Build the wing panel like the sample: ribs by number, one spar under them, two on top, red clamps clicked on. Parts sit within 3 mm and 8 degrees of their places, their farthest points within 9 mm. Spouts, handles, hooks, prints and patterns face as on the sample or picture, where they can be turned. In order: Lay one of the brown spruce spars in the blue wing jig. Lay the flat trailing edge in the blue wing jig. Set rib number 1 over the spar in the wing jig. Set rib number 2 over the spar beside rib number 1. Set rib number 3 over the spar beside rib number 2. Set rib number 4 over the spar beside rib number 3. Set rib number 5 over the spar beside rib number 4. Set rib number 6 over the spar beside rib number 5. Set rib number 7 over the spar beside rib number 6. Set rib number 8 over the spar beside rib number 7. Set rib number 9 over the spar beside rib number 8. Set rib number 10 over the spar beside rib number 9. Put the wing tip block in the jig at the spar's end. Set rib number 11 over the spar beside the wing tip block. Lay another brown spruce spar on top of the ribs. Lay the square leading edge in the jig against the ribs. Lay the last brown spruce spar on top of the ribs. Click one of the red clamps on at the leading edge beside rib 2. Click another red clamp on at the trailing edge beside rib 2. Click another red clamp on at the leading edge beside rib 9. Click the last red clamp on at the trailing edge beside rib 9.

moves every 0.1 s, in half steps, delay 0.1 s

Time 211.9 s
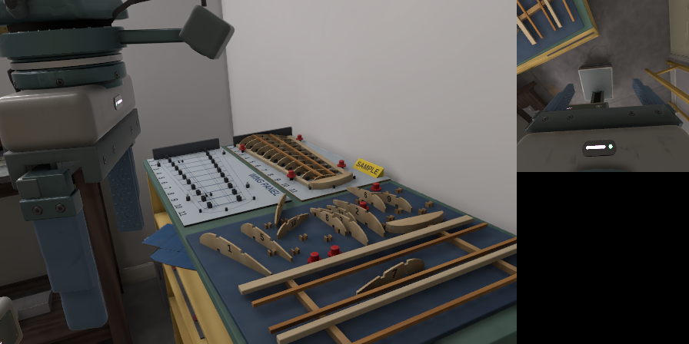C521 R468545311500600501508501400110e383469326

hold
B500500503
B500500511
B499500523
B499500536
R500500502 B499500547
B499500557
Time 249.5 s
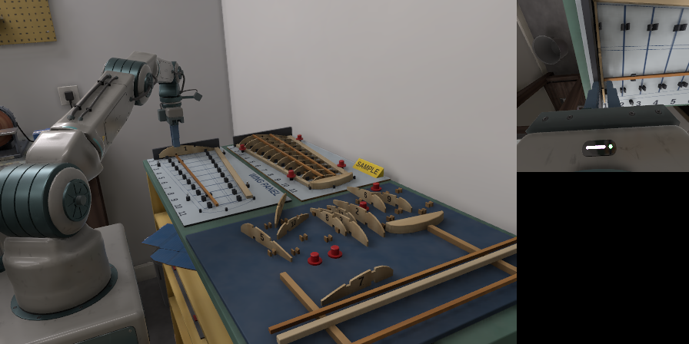C521 R424593566496600499538501407013e422529479

R500498498500500498500
R503496492501500494500
R506496489
R506496487
R506504489
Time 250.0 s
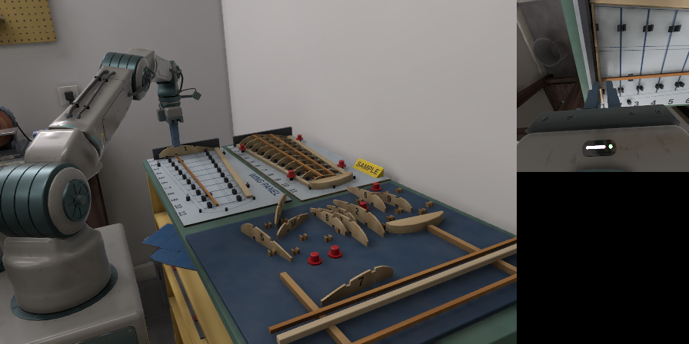C521 R425592565499600500538500407013e422525478

R503510494
R500516498
R500522500
hold
R502506498
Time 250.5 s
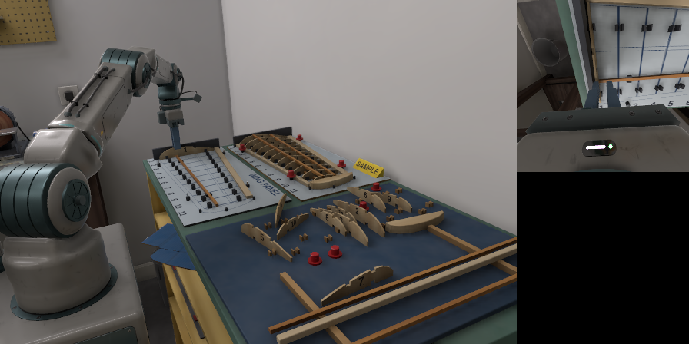C521 R425594564499600500538501407013e423523477

R502502500
hold
hold
hold
R502490498
R505476493500498498500
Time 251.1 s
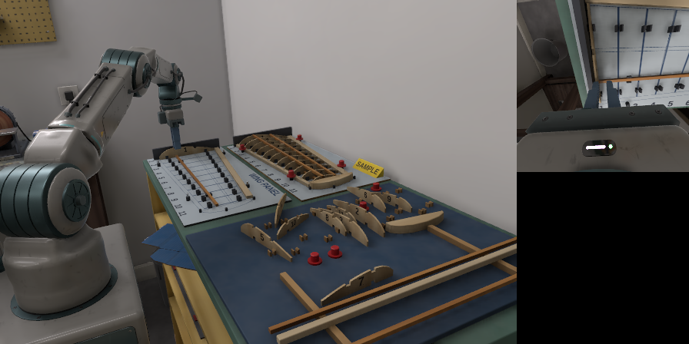C521 R425594564499600500538500407013e423523477

R522462473500492498500
R542458448500484500500
R564464427500476500500
R574478414500472500500
R576490410498470500500
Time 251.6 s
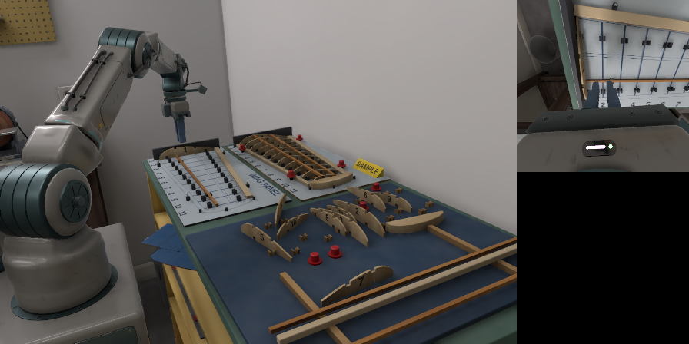C521 R433586555499600500547500412013e427510469

R579496409498470500500
R581498409500472500500
R579498409500472500500
R579500409498470500500
R579500409498470500500
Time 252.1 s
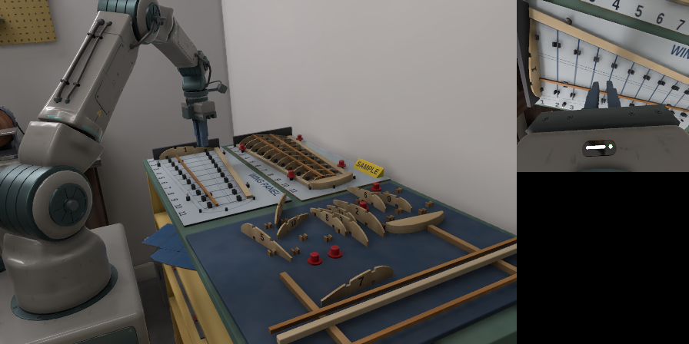C521 R451585534500600500566501425013e438494451

R579500409500470500500
R579498407500472500500
R579500409498470500500
R579500409498470500500
R579500409498470500500
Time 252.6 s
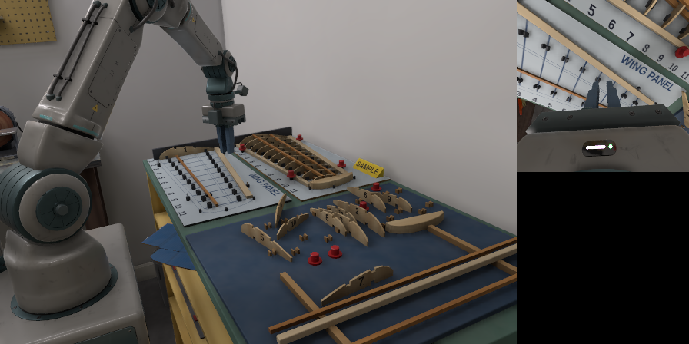C521 R471585511500600500583501445013e446486435

R579500409500472500500
R577500408500472500500
R577500408500470500500
R579498409500470500500
R579500409498470500500
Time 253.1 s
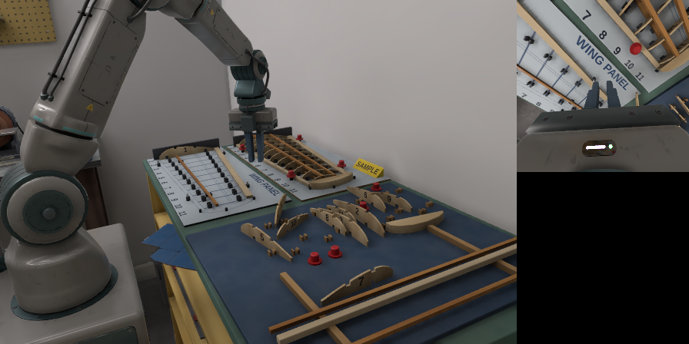C521 R493585486500600501596500471013e452482421

R579500409498470500500
R577500408498470500500e530502450
R579500409500470500500
R579500407500470500500
R579500409500472500500
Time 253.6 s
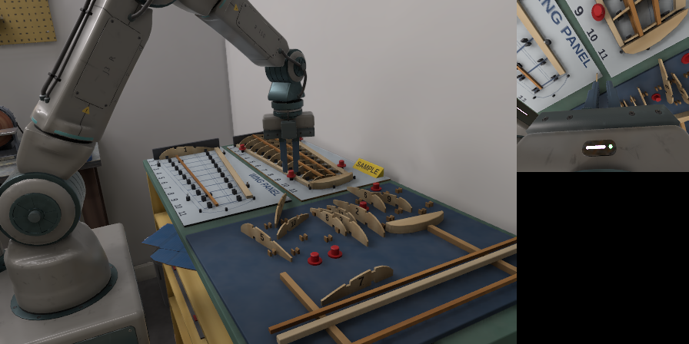C521 R513585463500600500600500497013e459482409

R576500410500472500500
R577504408500470500500
R576506410500470500500
R571512416498472500500
R561518428498476500500
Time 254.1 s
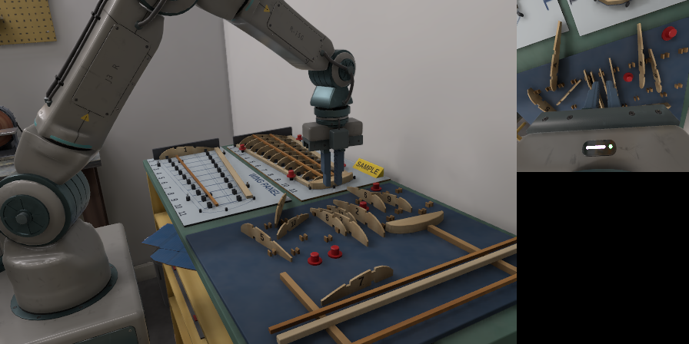C521 R533585440499600501597501522013e467486397

R542522450500484498500
R524520473500492498500
R509514491
hold
R500502500500500500500
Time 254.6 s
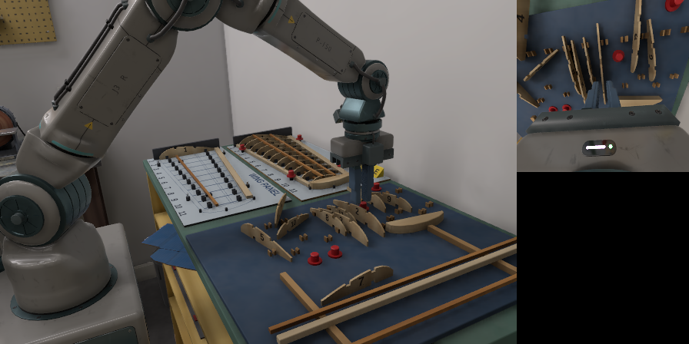C521 R542590429500600501594500534013e473491392

hold
hold
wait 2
R498506500
R496512499
R498522500
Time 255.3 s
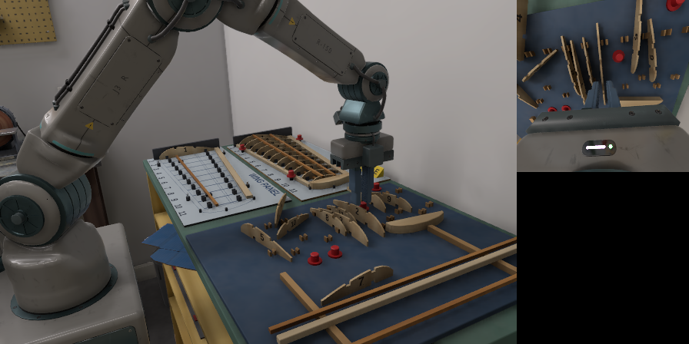C521 R542591429500600501594500535013e473491392

R500526502
R500528500
R500524500
R500518500
R500512500
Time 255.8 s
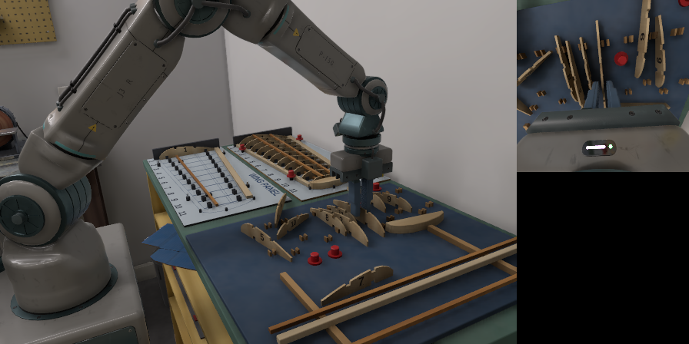C521 R542597429500600501594500535013e475493393

hold
hold
hold
R500500500500500500487
hold
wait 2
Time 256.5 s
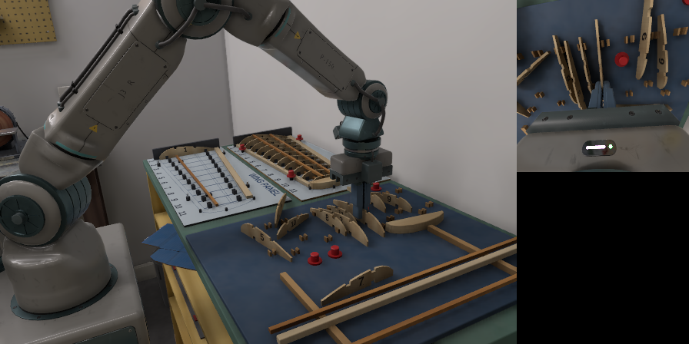C521 R542598429500600501594500535002e476493393

R500492500
R500480500
R493460507500502500500
R483440520500506500500
R465436541500514500500
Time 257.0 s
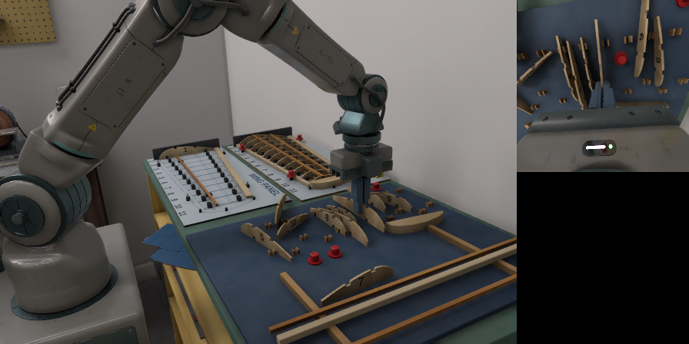C521 R542595429499600501594500534002e474492393

R443452566500522500500
R429474584500528500500
R423486592500530500500
R423494592500532500500
R423498592500532500500
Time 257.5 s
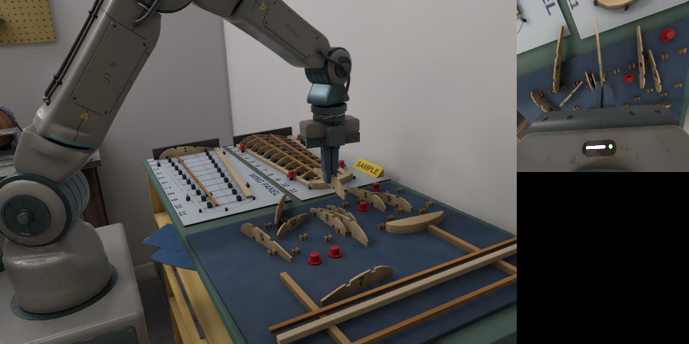C521 R528584446500600500599500515002e464484401

R423500592502530500500
R423500592502530500500
R423500592500532500500
R423500594500532500500
R423500592500530502500
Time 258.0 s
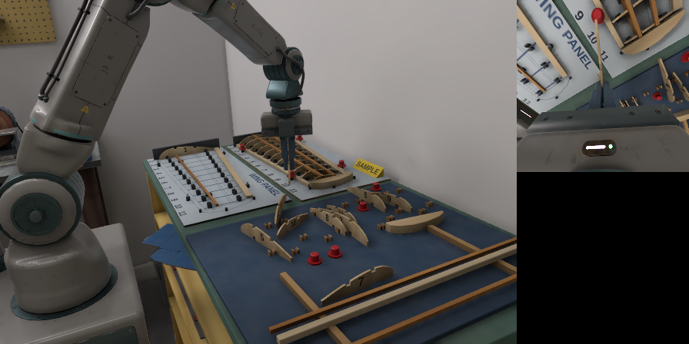C521 R508584469500600500599500488002e456481412

R424500590502530502500
R423500592502532500500
R421500591500532500500
R421500591500532500500
R425500592500530500500
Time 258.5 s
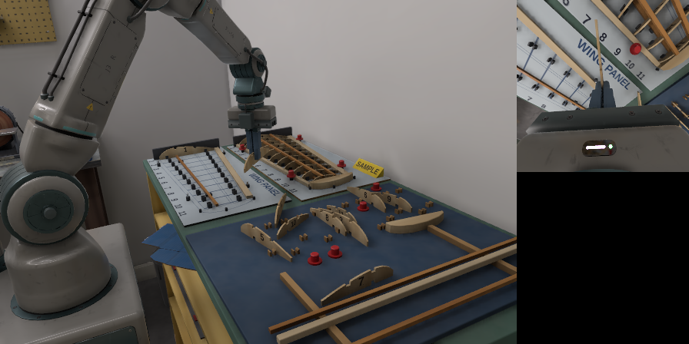C521 R488584492500600500592500461002e450483425

R423498592502530500500
R423500592502532500500
R424500590502532500500
R423500592500530500500
R423498592500530500500
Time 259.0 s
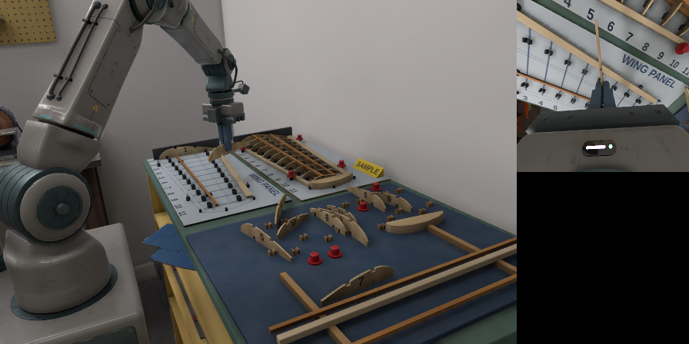C521 R469584515500600500578500437002e444487439

R423500592500532500500
R422500589502532500500
R422502589502532500500
R424504590502530500500
R424512590500530500500
